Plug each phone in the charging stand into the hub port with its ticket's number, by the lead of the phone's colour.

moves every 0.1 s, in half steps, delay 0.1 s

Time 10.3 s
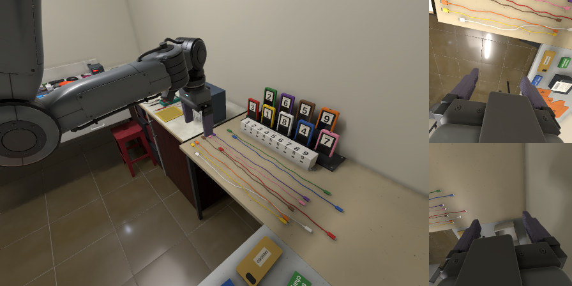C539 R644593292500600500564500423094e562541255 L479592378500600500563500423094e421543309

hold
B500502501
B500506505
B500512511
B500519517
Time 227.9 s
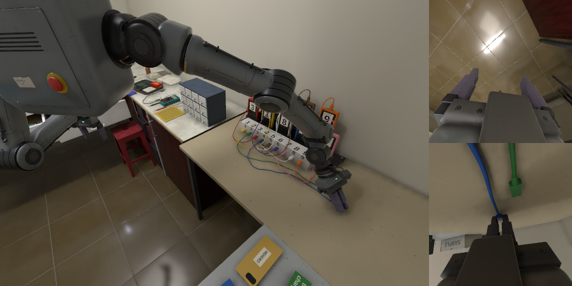C539 R604669353536573442587496549012e534564376 L329656457500600500599500483094e331607367

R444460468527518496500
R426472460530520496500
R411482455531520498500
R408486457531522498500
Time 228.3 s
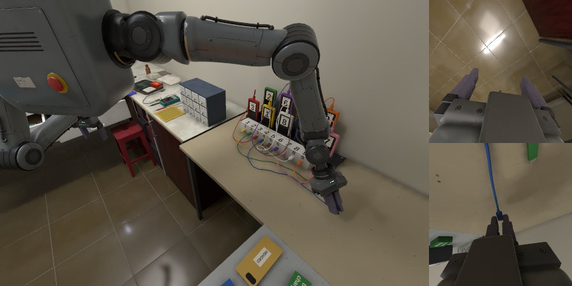C539 R591662345532582453592484535013e540538370 L329656457500600500599500483094e331607367

R414484472533522497500e500432516
R423478492533522497500e497440515
R435470519533522497500e496444516
R442464543533520497500
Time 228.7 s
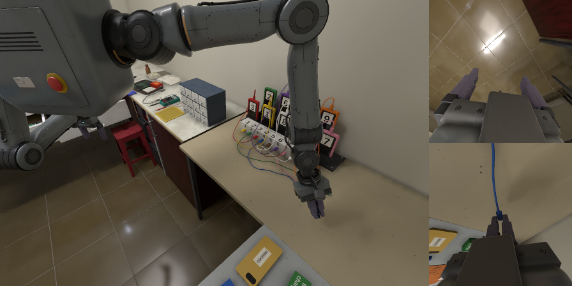C539 R572657341529591469596475515012e540522374 L329656457500600500599500483094e331606367

R451456568532520495500
R458452582530520496500
R465452590530520496500
R473450592532520495500
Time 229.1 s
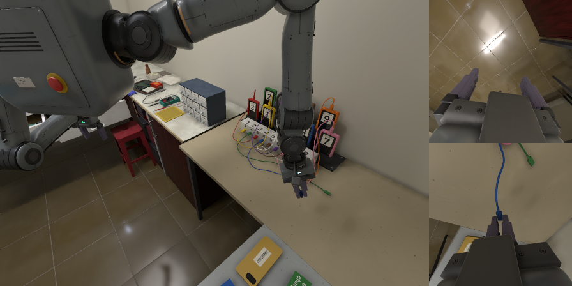C539 R562647357529595486595470493012e538508379 L329656457500600500599500483094e330607367

R485452594532520495500
R495454595532520495500
R509456599532520495500e483462503
R522458601532520495500
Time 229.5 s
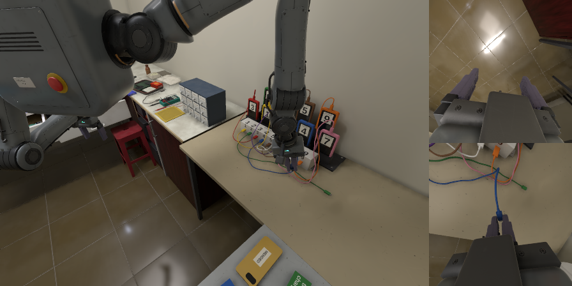C539 R560637378532594505591470471012e534496379 L329656457500600500599500483094e330607367

R530460598530518496500
R535460600532518495500
R539462598532520495500
R542464600532520495500e498498489
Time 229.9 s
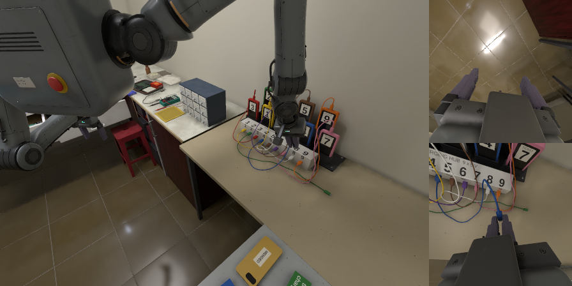C539 R567628400538590521584476451012e531490378 L329656457500600500599500483094e330607367

R546472598531520494500e505510493
R550480594531520494500e512524488
R555488591532520495500e517538485
R559496586530520496500e521550488
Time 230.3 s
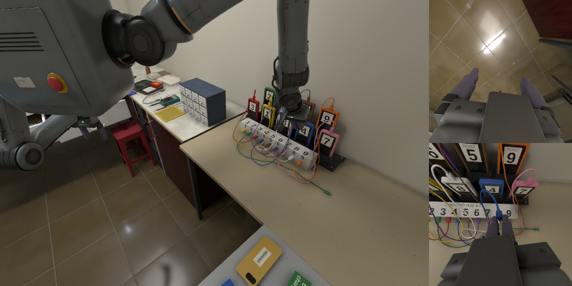C539 R578622421546581535574486434012e532492376 L329656457500600500599500483094e330607367

R556506576526516497500
R549512564520514495500
R540516549516510495500
R529518534511506498500
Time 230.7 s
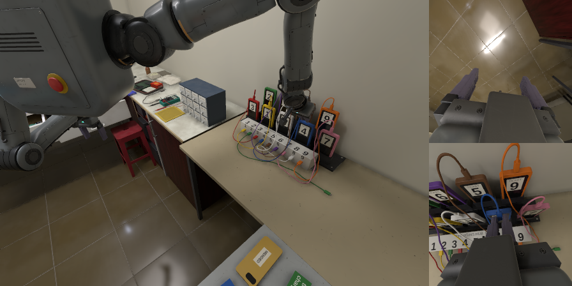C539 R590624437553573543565497424012e537504373 L329656457500600500599500483094e330607367

R519516521
R511512510502502499500
R505506504
hold
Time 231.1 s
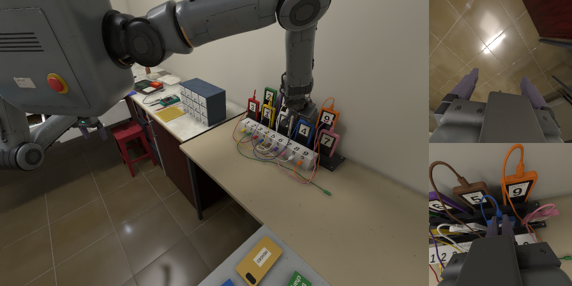C539 R594627441555571545563500423012e539512373 L329656457500600500599500483094e330607367

hold
hold
R492494493498498501500
R483486482498496501500
R467482468491490501500
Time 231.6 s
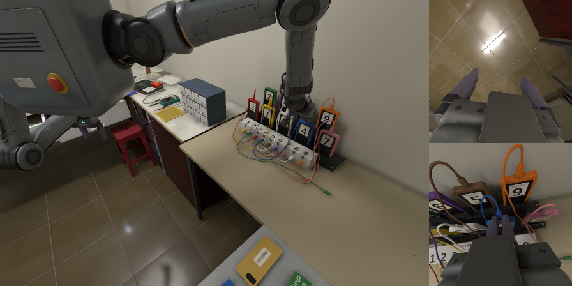C539 R593627440555571545564499423012e538512373 L329656457500600500599500483094e330607367

R450484455485482502500
R440488445480476502500
R439494439477474504500e480442514
R440504438476472502500e483454519
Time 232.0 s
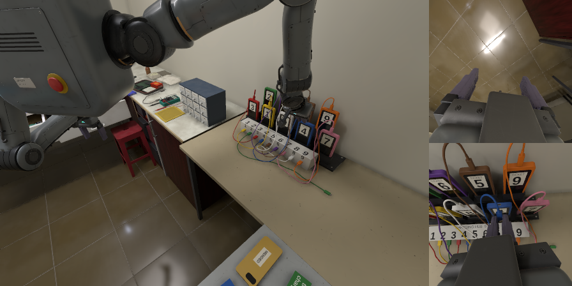C539 R583623431548576544573493432012e535500373 L329656457500600500599500483094e330607367

R444514440476470502500
R448524438475470505500
R455530438475472505500
R459540438476472502500
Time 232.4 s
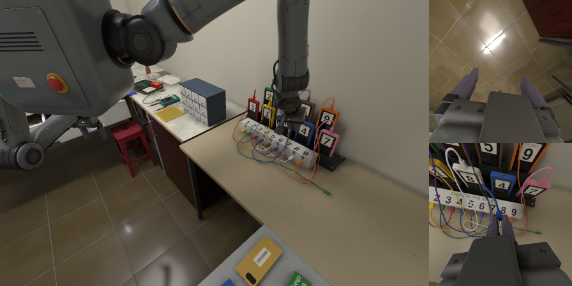C539 R570626418537585538586484452012e532493377 L329656457500600500599500483094e331607367

R461548437476472502500
R464552438476472502500
R465554437476472502500
R466552439476472502500
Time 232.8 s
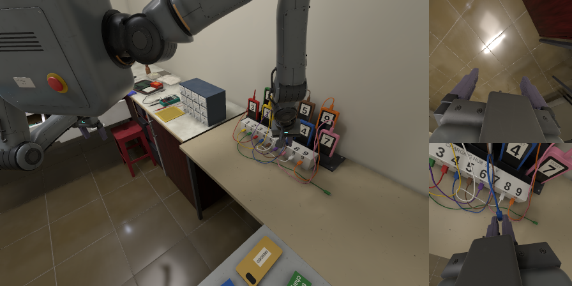C539 R562636404528592529595479475012e534496378 L329656457500600500599500483094e330607367

R468554438474472503500
R477554437474472503500e513538511
R486552436476472502500e513540506
R497550435476472502500
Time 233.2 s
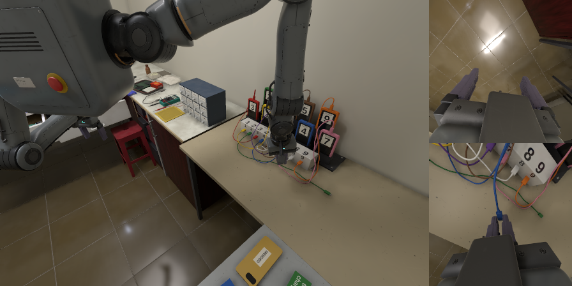C539 R555647390520597516598480500012e537504380 L329656457500600500599500483094e330607367

R508552435476472502500
R518550436474472503500
R528548437474472503500
R533544437476472502500
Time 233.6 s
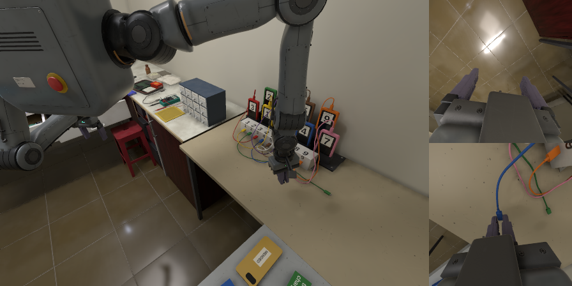C539 R556659376516599502596484525012e540514378 L329656457500600500599500483094e331606367

R534538439479474503500
R534528443480476502500
R532518451482480501500
R529514455484482500500
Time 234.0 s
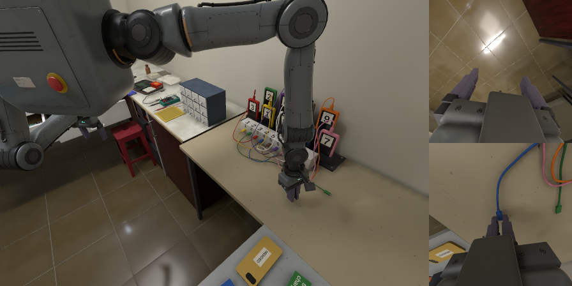C539 R563667362514598488589493545012e540524375 L329656457500600500599500483094e331606367

R528512461487484501500
R523512468491490501500
R518512476494494501500
R512510484497496499500
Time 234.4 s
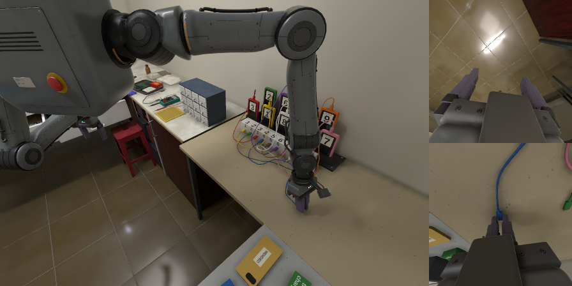C539 R569670354514597480583499555012e540529372 L329656457500600500599500483094e331606367

R507506492499498498500
hold
R500502500
hold
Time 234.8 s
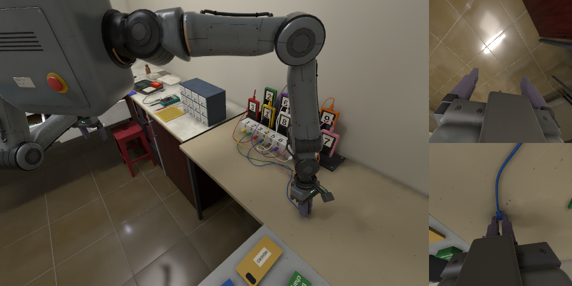C539 R570672351515597479582500557012e540531371 L329656457500600500599500483094e331606367

hold
R500500500500500500510
R500500500500500500507
hold
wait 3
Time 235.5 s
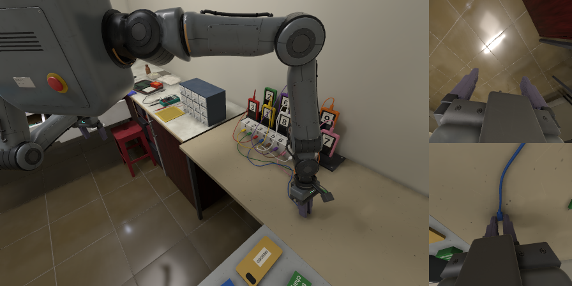C539 R570672351515597479582500557019e540531371 L329656457500600500599500483094e331606367

hold
hold
R500492500
R500486500497502499500
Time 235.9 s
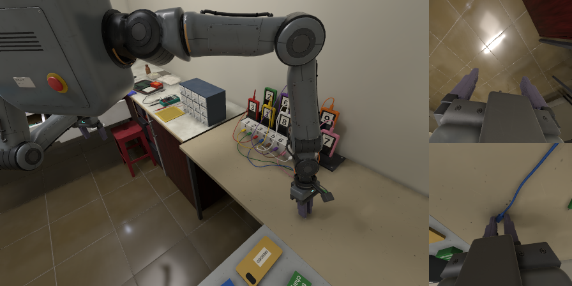C539 R570672351515597479582499557019e540531371 L329656457500600500599500483094e331606367

R501484502492510498500
R501486506486518496500
R502488508481524495500
R504492507477526493500
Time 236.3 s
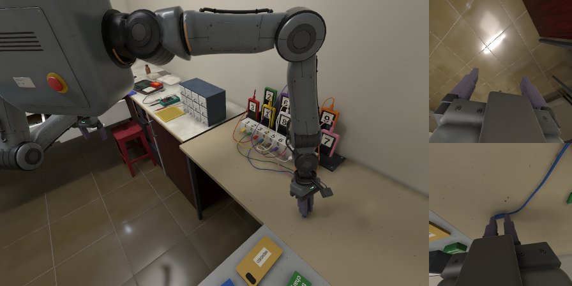C539 R570669352515595473586501551019e540529372 L329656457500600500599500483094e331606367

R501496506477526493500
R499496505477526493500
R500496507477526493500
R500496507478526494500
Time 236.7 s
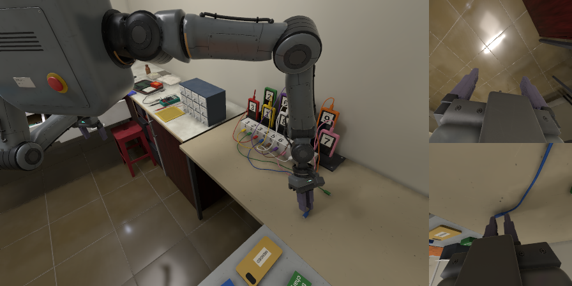C539 R571667353512588454595504532019e540536371 L329656457500600500599500483094e330606367

R501494506477528493500
R499494505477528493500
R497496506478524494500
R497496506481522495500
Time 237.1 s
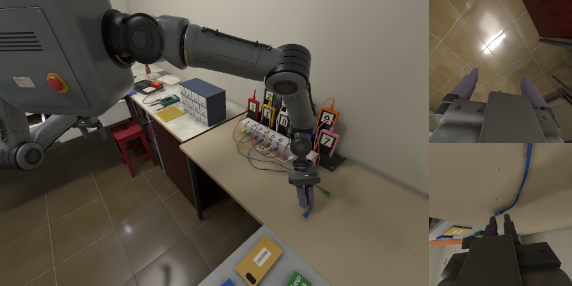C539 R571666355505579439599502511019e538550370 L329656457500600500599500483094e330606367

R498496504485516497500
R499498503489510497500
hold
hold
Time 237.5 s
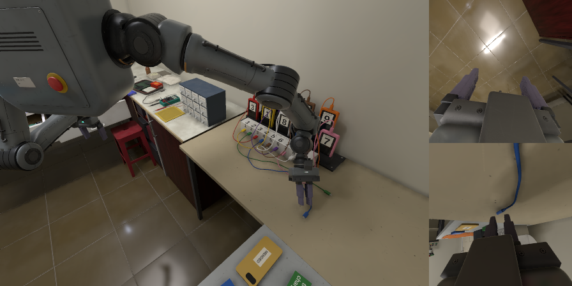C539 R571665356499571430600500499019e534562375 L329656457500600500599500483094e330606367

hold
hold
hold
hold
Re505492509
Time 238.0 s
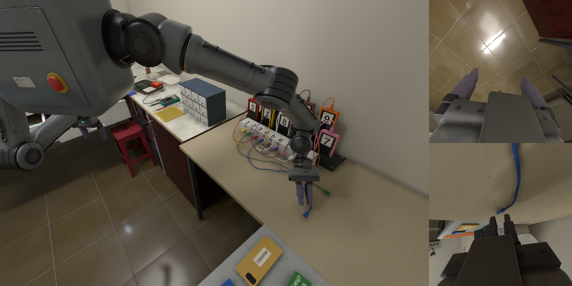C539 R571666356499571429600500498019e534562376 L329656457500600500599500483094e331606367

Re507486517
hold
R498498501500502500500e504490511
Re505488513
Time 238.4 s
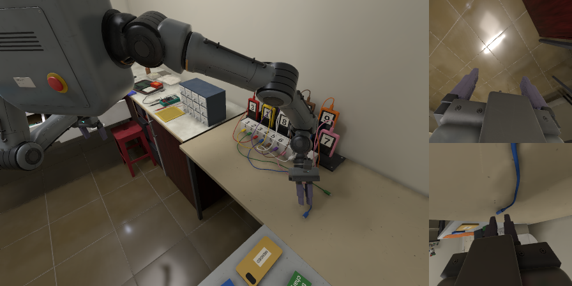C539 R571666356499571429600500498019e535560378 L329656457500600500599500483094e330606367

R501500502e505488516
Re503490517
R500500500
Re502490511
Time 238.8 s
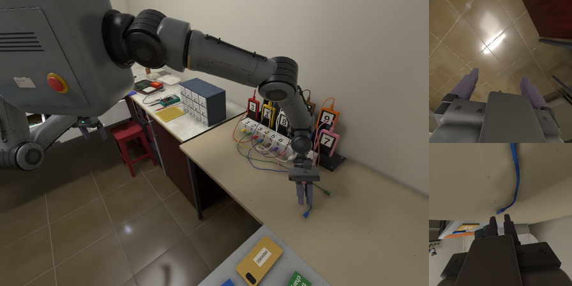C539 R571665356498571429600500498019e536558381 L329656457500600500599500483094e330607367

hold
hold
hold
hold
R499500498502504499503
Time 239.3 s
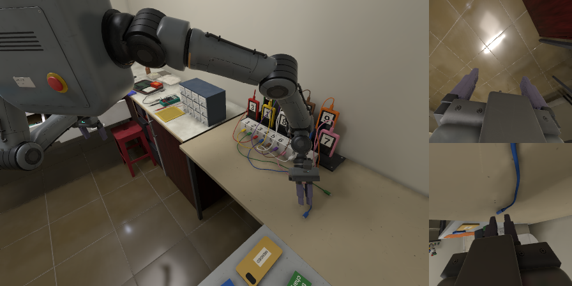C539 R571665356498571429600500498019e537557382 L329656457500600500599500483094e331606367

R501500497506510499500
R501500495510516497500
R500500493513522495500
R499502491515526494500
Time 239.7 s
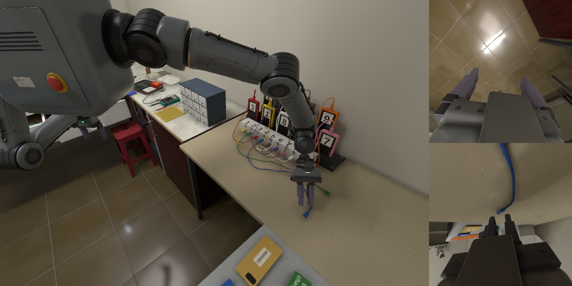C539 R571666355494574433599498488022e537556381 L329656457500600500599500483094e331606367

R499500491517530493500
R499500491518532494500
R501500490518532494500
R500502493517530493500
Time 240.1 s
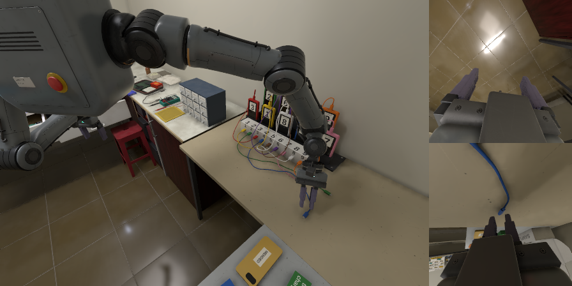C539 R570666353484582446594496466022e538551377 L329656457500600500599500483094e331606367

R500500493518530492500
R502500492519530493500
R504500491518530494500
R500500493515528494500
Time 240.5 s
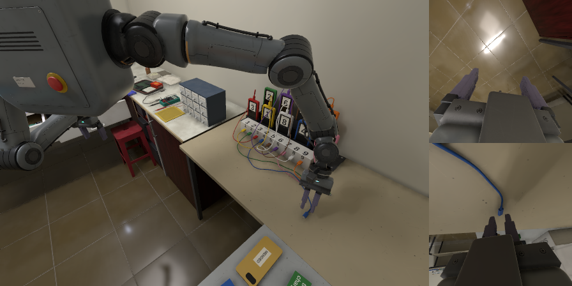C539 R571666351478590462583497445022e539544372 L329656457500600500599500483094e331606367

R501500495513524495500
R501500495511518496500
R501500497508512498500
R500500500504506500500
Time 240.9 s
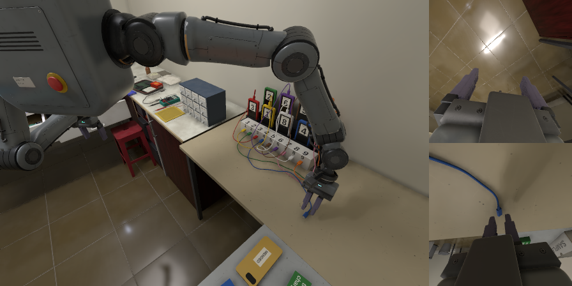C539 R571666350476593474573499432022e540539370 L329656457500600500599500483094e331606367

R500500500502502499500
hold
hold
R500504500500502500500
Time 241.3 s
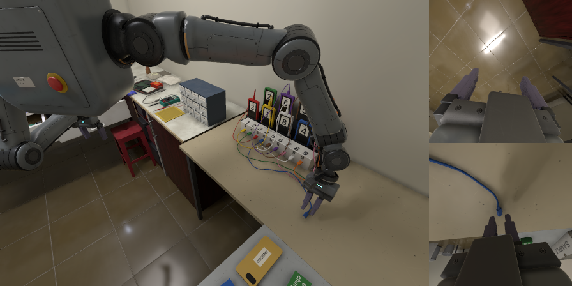C539 R571666350476594475572500430022e540538369 L329656457500600500599500483094e331606367

R499510498500504500500
R495518496500506500500
R494524494500508500500
R494524494
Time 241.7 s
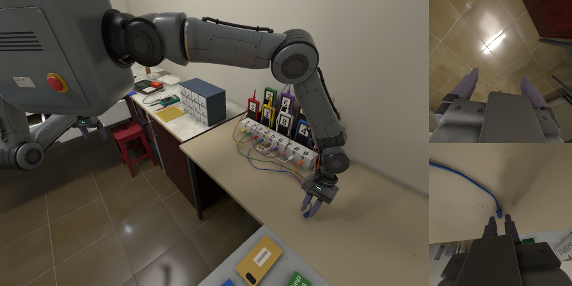C539 R570669350475594476569500428022e539540369 L329656457500600500599500483094e331606367

R494520494500502500500
R495514496
R497510499
R500504500
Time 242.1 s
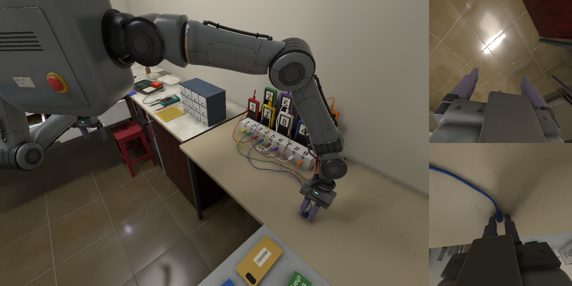C539 R569673348475594477568500426022e539544369 L329656457500600500599500483094e331606367

hold
hold
R500500500500500500479
hold
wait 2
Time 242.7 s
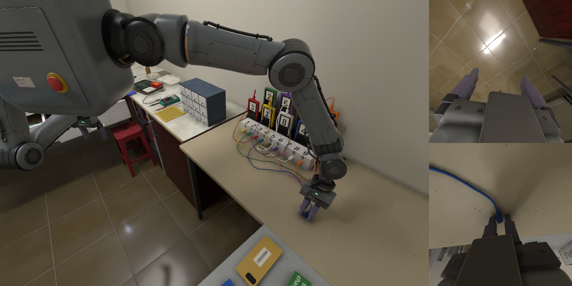C539 R569673348475594477568500426021e539545369 L329656457500600500599500483094e331606367

hold
hold
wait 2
R501498497500496500500
R500496493500490500500
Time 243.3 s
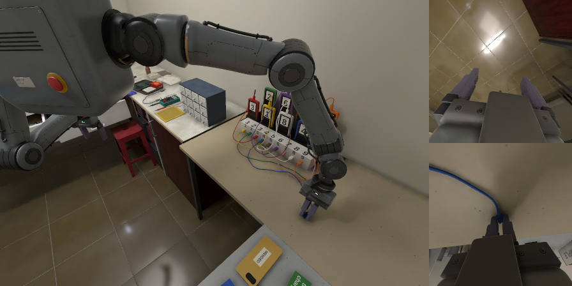C539 R569673348475594477568500427014e539545369 L329656457500600500599500483094e331606367

R502492487498480501500
R502488483498472501500
R501488478497466499500
R499490475497462499500
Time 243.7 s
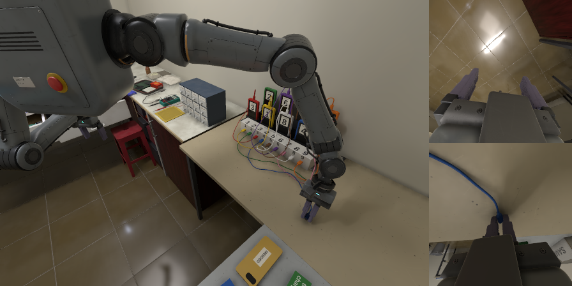C539 R569671345479594472579500439014e539543369 L329656457500600500599500483094e331606367

R498494473497462502500
R498498473497462502500
R498500473498462501500
R500500472498462501500
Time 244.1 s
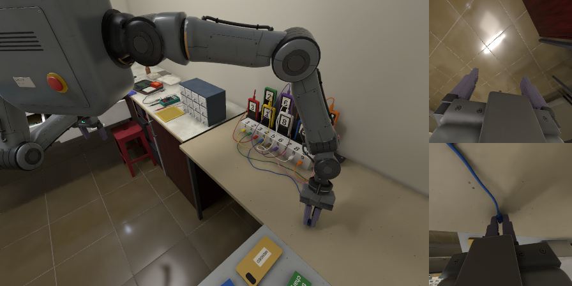C539 R569670340487593465594499465014e539539369 L329656457500600500599500483094e331606367

R500500472497462499500
R498502473497462499500
R499502475498464501500
R502504476498464501500
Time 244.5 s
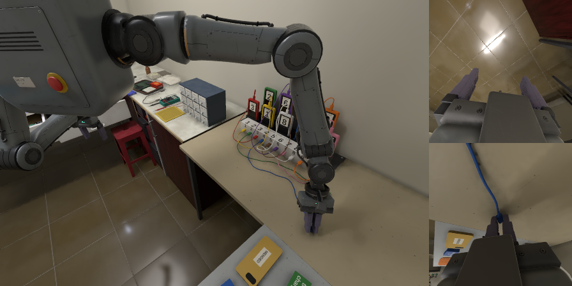C539 R569670334498592461600499493014e540537368 L329656457500600500599500483094e331606367

R506506478497466499500
R506508483497470499500
R505508485498476501500
R506506490498480501500
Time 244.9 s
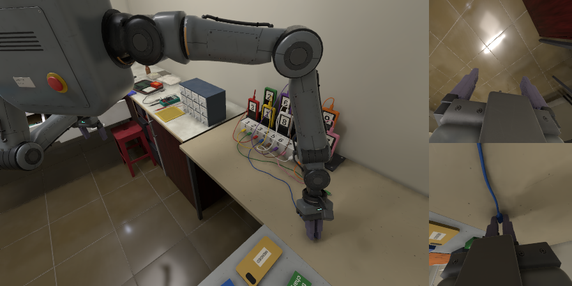C539 R570672329507591460598500518014e539537368 L329656457500600500599500483094e331606367

R503504494500486500500
R500504496500492500500
R501502497
hold
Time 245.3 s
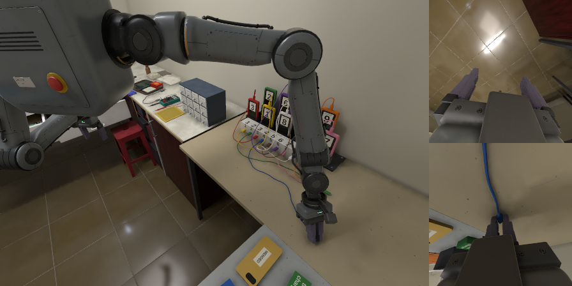C539 R570673328511591461596500526014e539538367 L329656457500600500599500483094e331606367

hold
hold
R500500500500500500510
R500500500500500500505
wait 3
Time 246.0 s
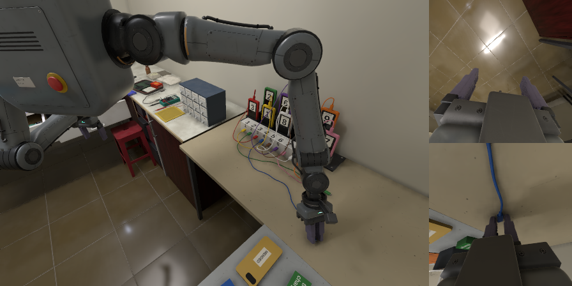C539 R570673328511591461596500526024e539538367 L329656457500600500599500483094e331606367

hold
hold
hold
hold
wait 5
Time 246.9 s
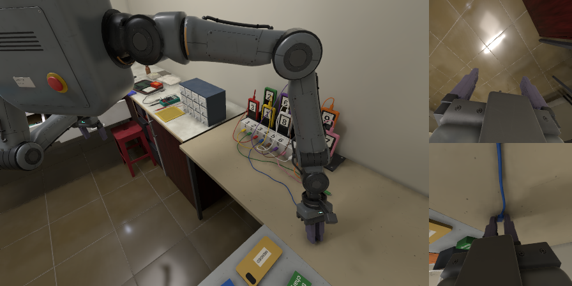C539 R570673328511591461596500526019e539538367 L329656457500600500599500483094e331606367

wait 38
R500500500496502500500
R500500500490506499500
R500500500485512497500
R500500500479518496500
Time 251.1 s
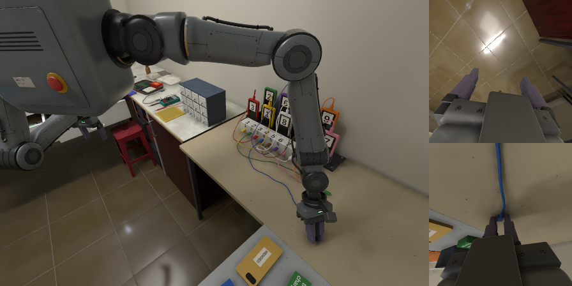C539 R570673328510590457597501524019e539539368 L329656457500600500599500483094e331606367

R500500500475522496500
R498500501472522496500
R497500499473522497500
R497502499477520497500
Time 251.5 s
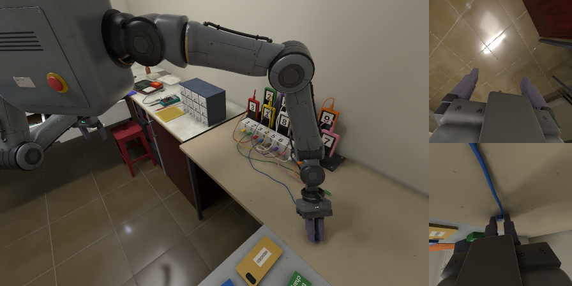C539 R571672328504580441600501509019e538547369 L329656457500600500599500483094e330606367

R497502499482514497500
R497502499487508498500
hold
R499502498498502501500
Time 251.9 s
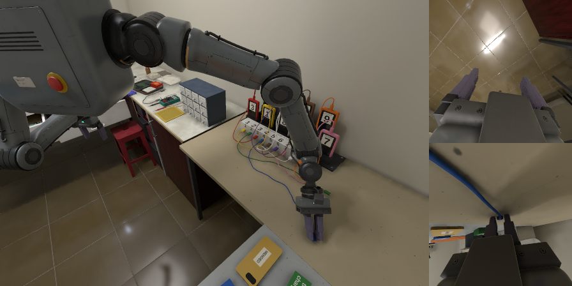C539 R570672328498571430600500498019e536558373 L329656457500600500599500483094e330606367

hold
hold
R501504497502500499482
hold
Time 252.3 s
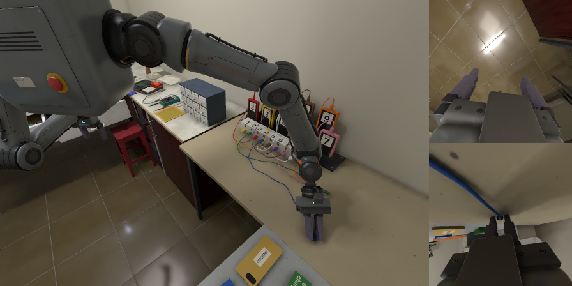C539 R570672328497570429600500496019e535559373 L329656457500600500599500483094e331606367

hold
R499504498500498500500
hold
hold
hold
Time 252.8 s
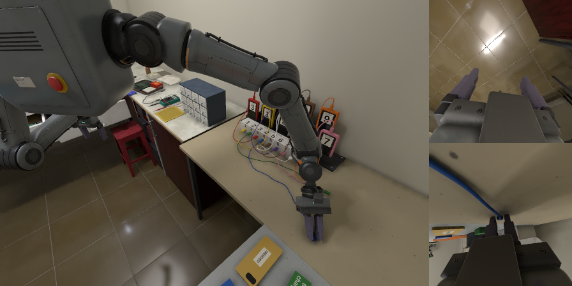C539 R570672328498570429600500496019e535559373 L329656457500600500599500483094e331606367

hold
hold
hold
R504492500503502498500
R506480506510504497500
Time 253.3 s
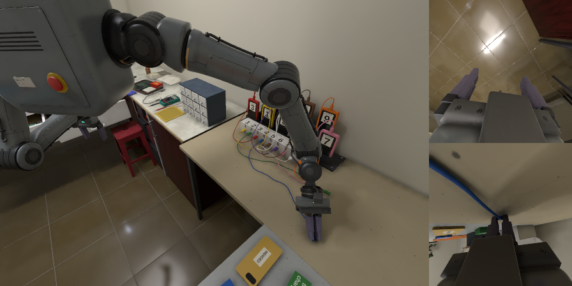C539 R570672328498570429600500497012e535558373 L329656457500600500599500483094e331606367

R507462519515506494500
R504452539522510490500
R501450564528514488500
R496454584530516487500
